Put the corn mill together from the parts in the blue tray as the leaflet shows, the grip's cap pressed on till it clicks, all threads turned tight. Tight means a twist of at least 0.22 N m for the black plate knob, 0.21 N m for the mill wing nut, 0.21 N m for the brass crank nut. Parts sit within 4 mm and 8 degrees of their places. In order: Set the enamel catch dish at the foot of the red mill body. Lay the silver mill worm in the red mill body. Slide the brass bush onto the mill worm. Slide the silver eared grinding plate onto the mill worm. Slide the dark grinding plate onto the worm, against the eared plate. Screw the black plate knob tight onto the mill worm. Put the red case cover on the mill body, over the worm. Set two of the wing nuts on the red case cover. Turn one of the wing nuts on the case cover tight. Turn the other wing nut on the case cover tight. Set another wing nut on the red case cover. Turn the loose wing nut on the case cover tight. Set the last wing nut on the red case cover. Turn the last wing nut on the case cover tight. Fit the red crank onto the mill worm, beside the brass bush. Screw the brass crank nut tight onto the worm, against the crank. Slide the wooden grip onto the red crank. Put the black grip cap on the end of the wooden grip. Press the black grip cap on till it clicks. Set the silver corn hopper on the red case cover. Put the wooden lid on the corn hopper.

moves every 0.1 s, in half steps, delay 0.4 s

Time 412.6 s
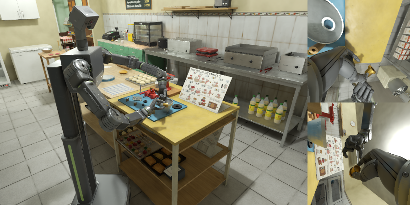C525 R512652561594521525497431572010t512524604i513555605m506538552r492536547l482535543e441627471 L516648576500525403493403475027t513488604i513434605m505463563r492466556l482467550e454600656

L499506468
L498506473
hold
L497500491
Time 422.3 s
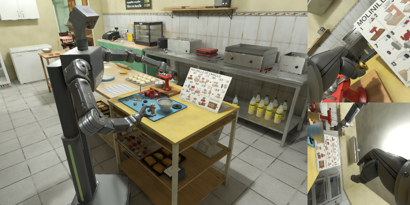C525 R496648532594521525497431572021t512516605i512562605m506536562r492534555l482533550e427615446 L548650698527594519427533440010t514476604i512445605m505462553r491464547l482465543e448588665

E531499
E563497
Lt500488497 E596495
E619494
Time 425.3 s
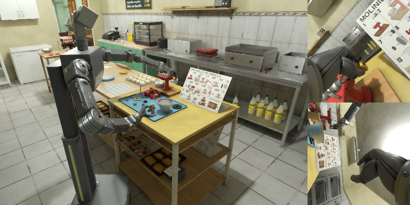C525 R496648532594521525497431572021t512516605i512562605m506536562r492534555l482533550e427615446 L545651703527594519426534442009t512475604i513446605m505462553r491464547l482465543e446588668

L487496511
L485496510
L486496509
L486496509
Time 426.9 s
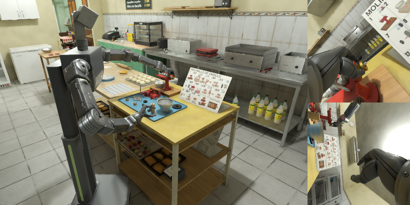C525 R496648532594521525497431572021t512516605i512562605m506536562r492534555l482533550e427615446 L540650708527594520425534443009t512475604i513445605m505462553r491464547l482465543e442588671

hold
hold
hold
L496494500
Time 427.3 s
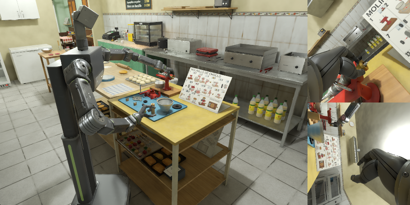C525 R496648532594522525497431572021t512516605i512562605m506536562r492534555l482533550e427615446 L540649708527594520425534443009t513475604i513445605m505462553r491464547l482465543e442587671

L492492503
L490492506
L487494507
L487496507e502492501
L488496505e502494501
hold
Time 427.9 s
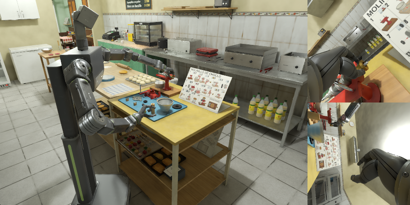C525 R496648532594522525497431572021t512516605i512562605m506536562r492534555l482533550e427615446 L539649709527594520425534443009t513475604i513445605m505462553r491464547l482465543e441587672

hold
hold
Lt502479492i504520492
Lt500492498i501508498
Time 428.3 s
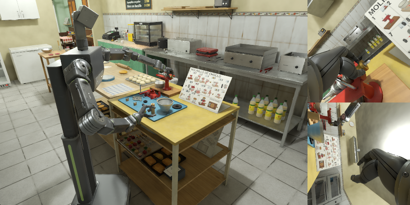C525 R496648532594521525497431572021t512516605i512562605m506536562r492534555l482533550e427615446 L538649710527594520425534443009t513475604i513446605m505462553r491464547l482465543e440586672

Lt500501500i499500500
Li499499500
Lt500501500i500498500
Lt500501500i500498500
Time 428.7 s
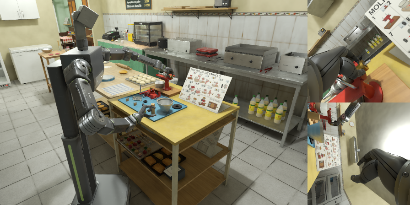C525 R496648532594521525497431572021t512516605i512562605m506536562r492534555l482533550e427615446 L538649710527594520425534443009t513475604i514445605m505462553r491464547l482465543e440586672

Lt500505500i500495500m500500501r500500501l500500501
Lt500511499i500490500m500501504r500500503
Lt500509500i500492500m500502506r500501503l501502504
Lm500501506r500502505l500501503
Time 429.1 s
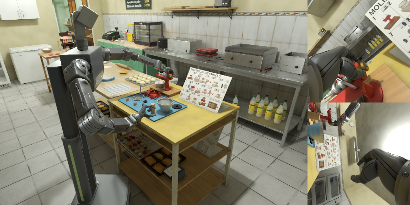C525 R496648532594521525497431572021t512516605i512562605m506536562r492534555l482533550e427615446 L538648710527594520425534443013t513478605i513443605m505462553r491464547l482465543e440586672

Lm500500505r500501504l501502503
Lm500500504r500499503l501501502
Lr500500502l501501502
L501498494498500499500l500500502
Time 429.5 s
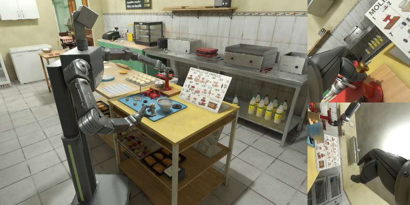C525 R496648532594521525497431572021t512516605i512562605m506536562r492534555l482533550e427615446 L538649710527594520425534443026t513487604i513434605m505464557r491465550l482466546e440586672

L506500489496500498500
L512500481494498495500r500500501
L518502474490498493500r500500501
L518500475490498493500
L513500480492498494500
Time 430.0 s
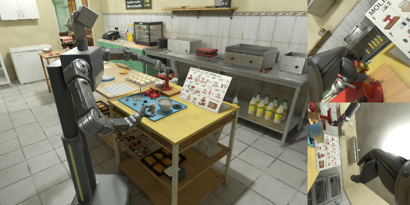C525 R496648532594521525497431572021t512516605i512562605m506536562r492534555l482533550e427615446 L538649710527594520425534443027t513488605i513434605m505464562r491466554l482468549e440586672

L507498486
L502498492497500496500
hold
Lt500497500i500502500
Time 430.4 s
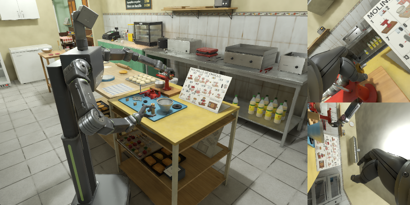C525 R496648532594521525497431572021t512516605i512562605m506536562r492534555l482533550e427615446 L541649707530594516426533441027t513488605i513434605m505464562r491466555l482467550e442587671

Lt500492500i500508500
Lt500494500i500506500
Lt500492499i501507499m500500499
Lt500499500i500501500m500499500
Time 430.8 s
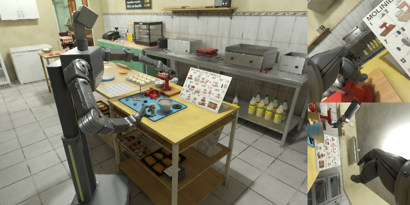C525 R496648532594521525497431572021t512516605i512562605m506536562r492534555l482533550e427615446 L542649705532594513427533440027t513488605i513434605m505464562r491466555l482467550e443587670

Lt500496500i500504500
Lt499497500m500500501
Lt500495499i500504499
Lt501485496i502513496m500500498r500500498l501499499
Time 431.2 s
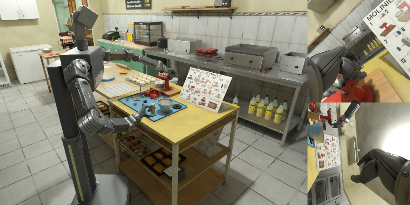C525 R496648532594521525497431572021t512516605i512562605m506536562r492534555l482533550e427615446 L542649705532594513427533440017t513481605i513441605m505464562r491466555l482467550e443587670

Lt500498500i500501500m499500500r500501500l500500501
Lt501491498i501508498m500500499r500500499l500500499
Lt500504501i499495502m500500501r500500501l500500501
Lt500506501i499495501
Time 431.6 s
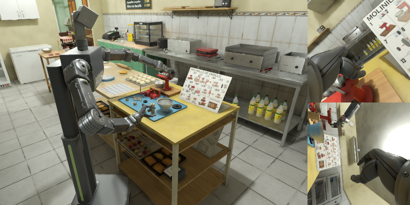C525 R496648532594521525497431572021t512516605i512562605m506536562r492534555l482533550e427615446 L542649705532594513427533440011t513477604i513444605m505464562r491466555l482467550e443587670

Lt499508502
Lt499504501i499497501
hold
hold
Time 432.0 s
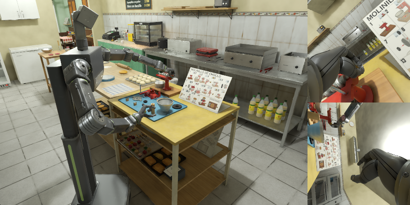C525 R496648532594521525497431572021t512516605i512562605m506536562r492534555l482533550e427615446 L542649705532594513427533440000t513470603i514451603m505464561r491466554l482467549e443587670

hold
hold
hold
L497496496
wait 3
L496498500
L492498503
L490498506
